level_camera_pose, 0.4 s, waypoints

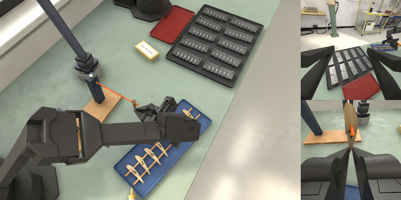R -42 620 315, -72 48 50, 55 -5 83, 5. L 199 380 880, 51 31 -80, -83 -6 -55, 66. Camera 714, 0 87 50, 100 0 0
R490655329428548550555495583005 L550595470551531420417494445066

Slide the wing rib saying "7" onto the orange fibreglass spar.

R489655329428548550555495583000
